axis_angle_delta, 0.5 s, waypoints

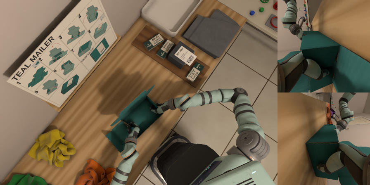R 496 -85 31, 63 14 -76, -1 99 17, 10, tips 11 27 104, 18 49 105, 4 49 105. L 506 98 25, 70 2 -72, -4 100 -1, 0, tips 12 -32 103, 17 -42 105, 2 -40 105. Base. Camera 429 102 1197, 16 -15 -98, -66 -75 0

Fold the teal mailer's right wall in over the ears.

right position: 0.4 -0.1 0.4; rotation: -0.84 -0.53 0.09 4.1; gripper: 1.5; thumb: 0.1 -0.1 0.1; index: 0.0 0.3 0.1; middle: 0.0 0.4 0.1
left position: 0.3 0.0 -0.2; rotation: -0.35 -0.84 -0.41 0.3; thumb: 0.4 -2.9 -1.5; index: -0.2 1.9 -1.0; middle: 0.2 1.0 -0.6
base: 0.0 0.0 0.0
